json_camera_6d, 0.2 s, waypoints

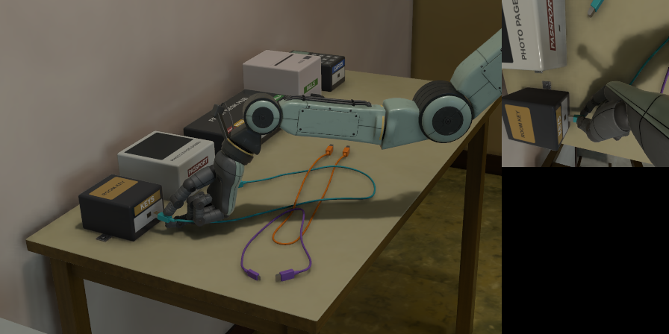R -155 88 1624, -87 45 -20, 26 77 58, 0, tips 31 62 143, 28 86 151, 7 49 77, -13 45 71. Base. Camera 805, -5 -91 -42
{"arm": {"position": [-0.155, 0.088, 1.624], "rotation": [-0.413, -0.454, 0.790, 0.262, 0.771, 0.580], "gripper": 0.000, "thumb": [0.031, 0.062, 0.143], "index": [0.028, 0.086, 0.151], "middle": [0.007, 0.049, 0.077], "ring": [-0.013, 0.045, 0.071]}, "base": [0.000, 0.000, 0.000]}

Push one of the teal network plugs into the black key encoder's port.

{"arm": {"position": [-0.159, 0.088, 1.623], "rotation": [-0.418, -0.430, 0.800, 0.321, 0.754, 0.573], "gripper": 0.000, "thumb": [0.031, 0.073, 0.137], "index": [0.028, 0.073, 0.149], "middle": [0.007, 0.049, 0.077], "ring": [-0.013, 0.045, 0.070]}, "base": [0.000, 0.000, 0.000]}
